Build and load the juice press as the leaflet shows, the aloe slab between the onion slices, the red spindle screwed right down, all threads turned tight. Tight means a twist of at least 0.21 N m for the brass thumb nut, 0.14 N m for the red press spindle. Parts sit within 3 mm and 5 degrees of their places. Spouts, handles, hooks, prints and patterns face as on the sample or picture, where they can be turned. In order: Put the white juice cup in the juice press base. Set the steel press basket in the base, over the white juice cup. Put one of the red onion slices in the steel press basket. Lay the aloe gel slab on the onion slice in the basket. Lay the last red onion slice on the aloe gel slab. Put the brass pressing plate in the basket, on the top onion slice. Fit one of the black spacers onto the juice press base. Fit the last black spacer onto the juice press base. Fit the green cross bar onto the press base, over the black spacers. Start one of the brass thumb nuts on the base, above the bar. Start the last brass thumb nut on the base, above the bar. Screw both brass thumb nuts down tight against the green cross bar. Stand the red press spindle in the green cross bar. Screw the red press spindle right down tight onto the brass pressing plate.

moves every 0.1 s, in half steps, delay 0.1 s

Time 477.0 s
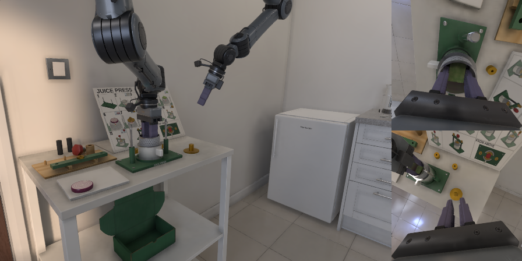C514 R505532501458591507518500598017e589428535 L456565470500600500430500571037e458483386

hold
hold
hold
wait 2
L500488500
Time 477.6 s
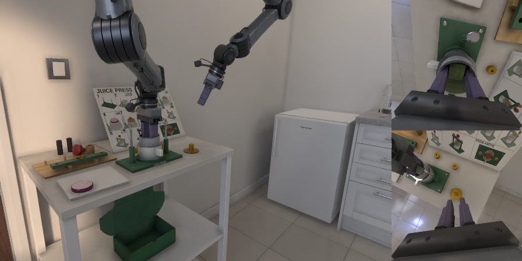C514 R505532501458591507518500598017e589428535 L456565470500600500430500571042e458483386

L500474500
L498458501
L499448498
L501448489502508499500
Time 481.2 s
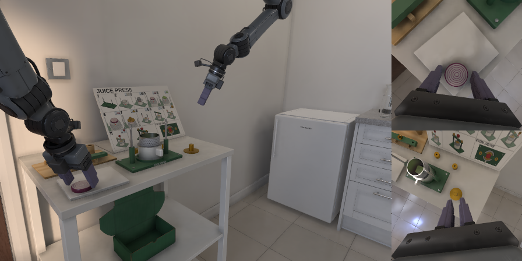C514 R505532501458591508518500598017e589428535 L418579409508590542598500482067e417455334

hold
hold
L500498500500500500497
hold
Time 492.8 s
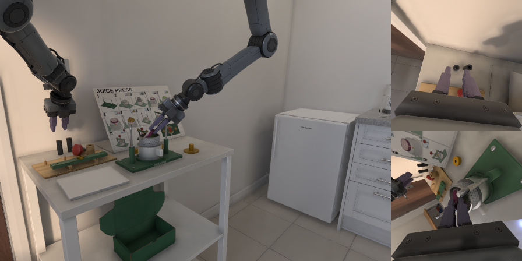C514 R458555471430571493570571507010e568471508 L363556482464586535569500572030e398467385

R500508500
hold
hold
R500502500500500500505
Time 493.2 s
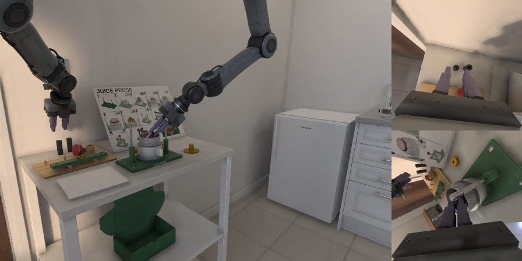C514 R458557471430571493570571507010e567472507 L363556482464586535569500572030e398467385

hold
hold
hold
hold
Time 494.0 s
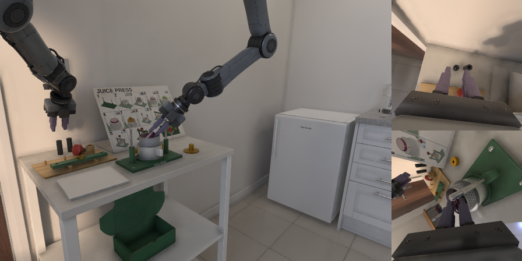C514 R458557471430571493570571507015e567472507 L363556482464586535569500572030e398467384

R506494500
R506494500
R505494503
R505496503
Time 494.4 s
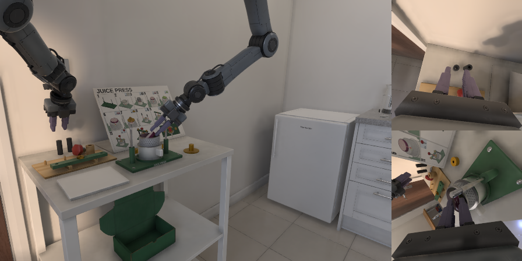C514 R460556471430571493570571507015e568471507 L363556482464586535569500572030e398467384

R504496501
R504494499
R504488499
R504478501
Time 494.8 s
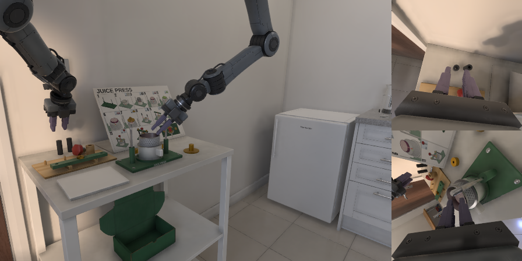C514 R461555471430571493570571507015e569470508 L363556482464586535569500572030e398467384

R504464501
R504454501
R504460501
R504476501
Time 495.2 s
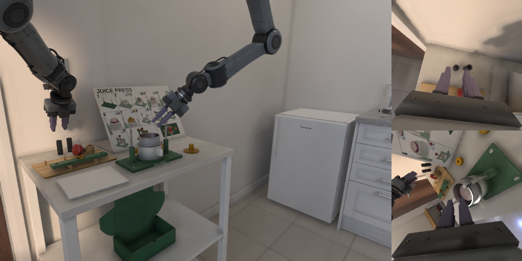C514 R462547471430571493570571507015e572468510 L363556482464586535569500572030e398467384

R502488499
hold
R500498500
hold
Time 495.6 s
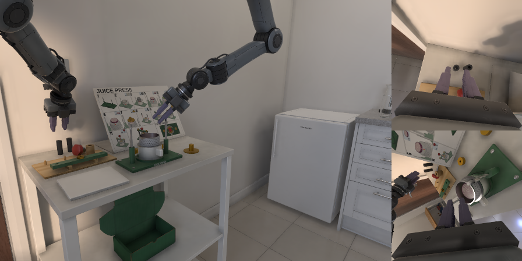C514 R462544471430571493570571507015e574467511 L363556482464586535569500572030e398467384

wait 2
R507504502504498499523
R516510503508494497500
R530516507515488495500
R541520510522482491500
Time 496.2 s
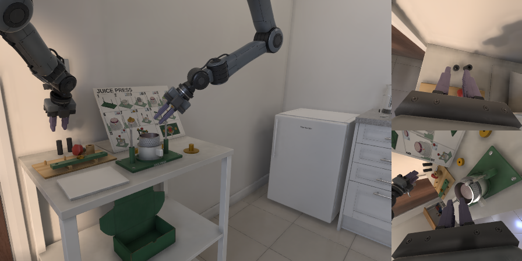C514 R464545471431572494571570511015e574466511 L363556482464586535569500572030e398467384

R549524509526478489500
R552528510528478489500
R553530514529476486500
R551528515527476487500
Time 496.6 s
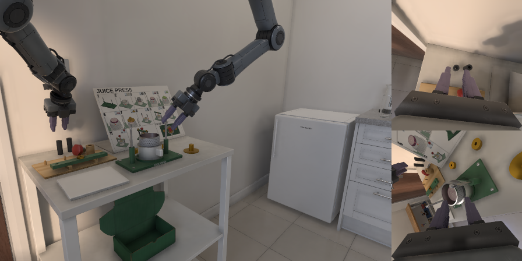C514 R474550474437578498572560534038e577464513 L363556482464586535569500572030e398467384

R549526520527476487500
R546528523525474487500
R541528528525474485500
R539528534524474484500
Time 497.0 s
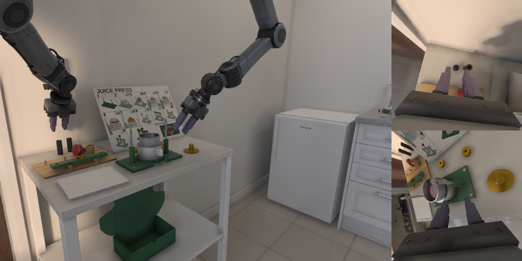C514 R485556478445583503569543558038e578461515 L363556482464586535569500572030e398467384

R532528538524472484500
R528530541524472484500
R526530546522472484500
R525528549520474485500
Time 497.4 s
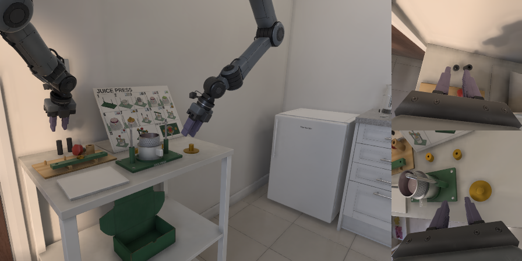C514 R492563486454589508558523578038e577459519 L363556482464586535569500572030e398467384

R522526547520474485500
R519524538516476486500
R514518529511482488500
R508510518506490494500
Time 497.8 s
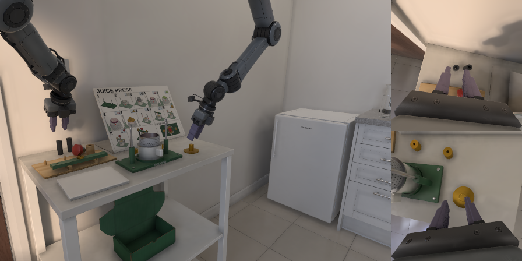C514 R497569496462592513543505590038e575458522 L363556482464586535569500572030e398467384

R505504509503496497500
hold
hold
hold
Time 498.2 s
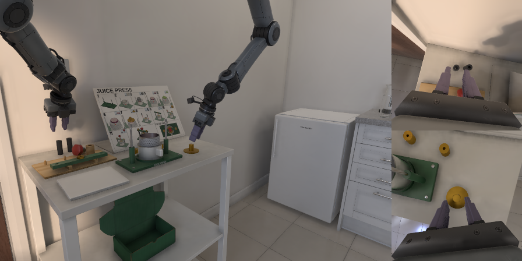C514 R498570498465592515539500592038e575458523 L363556482464586535569500572030e398467384

R496512501
R491526503502500499500
R487534504
R487536504
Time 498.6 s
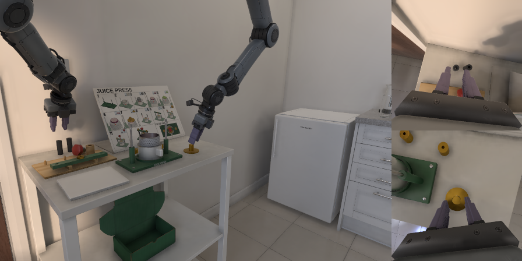C514 R497574499465592515539500592038e573460522 L363556482464586535569500572030e398467385

R489530506
R491522505
hold
hold
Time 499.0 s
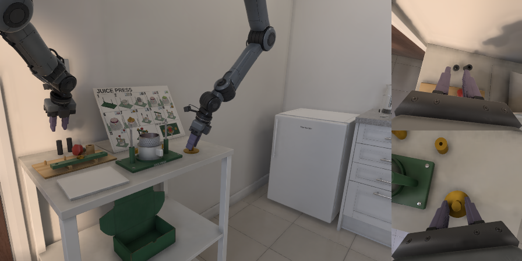C514 R495580500465592515539499592038e569463520 L363556482464586535569500572030e398467385

hold
R500500500500500500462
hold
hold
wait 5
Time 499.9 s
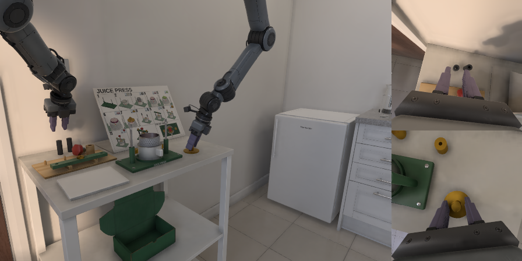C514 R495580500465592515539499592036e569463520 L363556482464586535569500572030e398467384

hold
hold
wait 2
R500488500
R499474496
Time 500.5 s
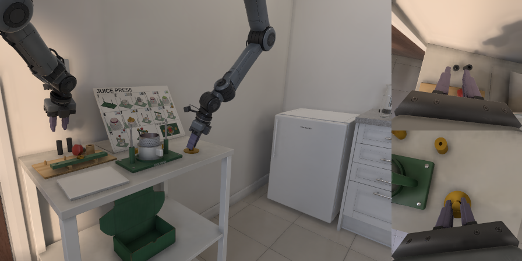C514 R495580500465592515539500592021e569463520 L363556482464586535569500572030e398467384

R493456485
R488442470500498500500
R479440448
R472446429500498500500
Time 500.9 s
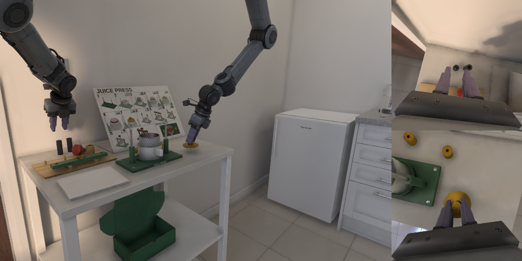C514 R494571496465592515538499592021e572461522 L363556482464586535569500572030e398467384

R467450418500496500500
R467450420500496500500
R468448422501496502500
R466448423
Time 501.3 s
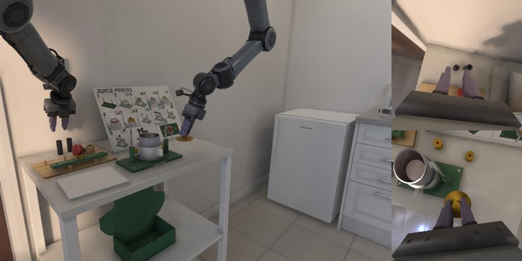C514 R487559480465593514536499593021e569465518 L363556482464586535569500572030e398467384

R460450425500496500500
R449456437500496500500
R430476468500496500500
R414498501500496500500
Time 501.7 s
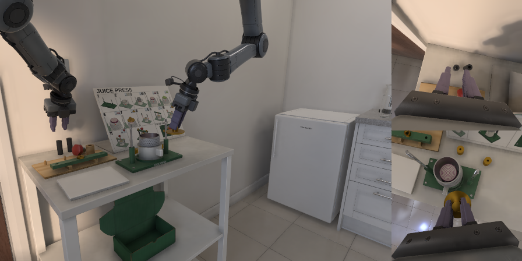C514 R478549464464592513533499594021e559472512 L363556482464586535569500572030e398467385

R416510526500496500500
R429516532498496501500
R453516528
R472510518
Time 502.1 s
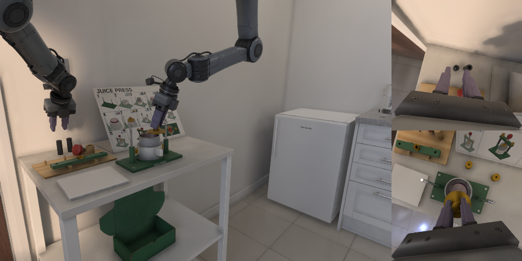C514 R460550467464593512531499595021e553476507 L363556482464586535569500572030e398467384

R486504509
hold
R501498502
hold
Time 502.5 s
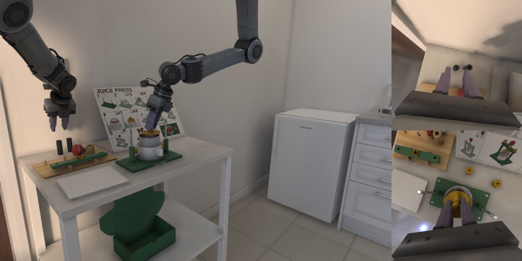C514 R456552470464592512530500595021e552477505 L363556482464586535569500572030e398467385

hold
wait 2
R492502503502498499500
R487506504
R491508503
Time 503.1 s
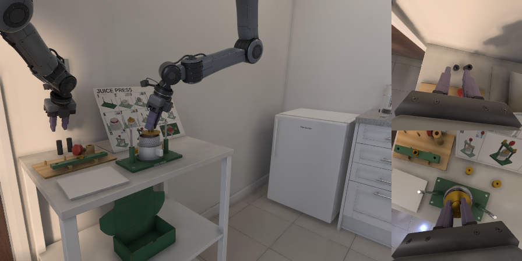C514 R456552470464592512530499595021e552477505 L363556482464586535569500572030e398467384

R498512501
R500514500
R500514500
R500516500
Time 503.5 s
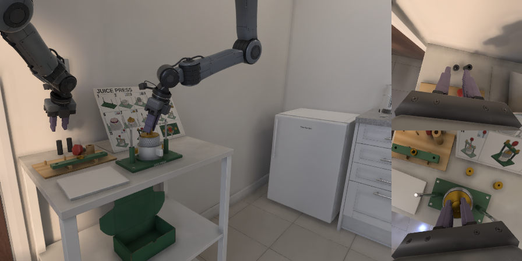C514 R455555470464592512529499596021e551478504 L363556482464586535569500572030e398467385

R500516500
R500514500
R500512500
R500506500
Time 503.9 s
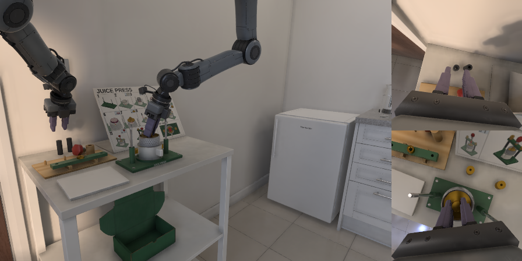C514 R455558471464592512529499596021e550478503 L363556482464586535569500572030e398467384

R500502500
hold
hold
R500500500500500500513
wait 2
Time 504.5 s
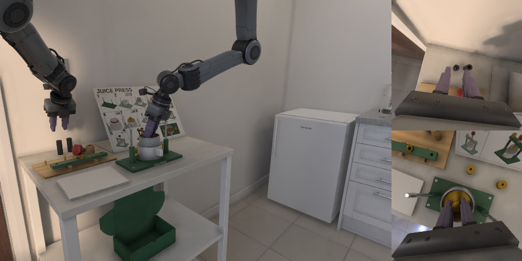C514 R455559471464592512529499596021e550478503 L363556482464586535569500572030e398467385

hold
hold
hold
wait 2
R504488499
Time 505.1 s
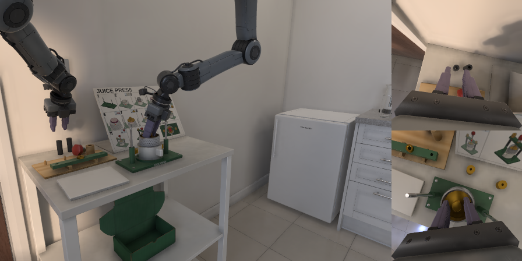C514 R455559471464592512529499596034e550478503 L363556482464586535569500572030e398467385

R509476497
R516462497
R522452497e522490516
R527444506500498500500
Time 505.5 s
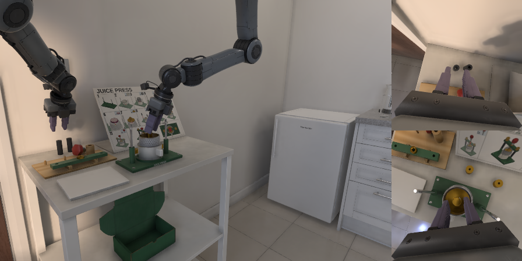C514 R457553470464592512529499596034e552477505 L363556482464586535569500572030e398467384

R535442516
R546440529501496502500
R557442538501494502500
R566456547501494502500
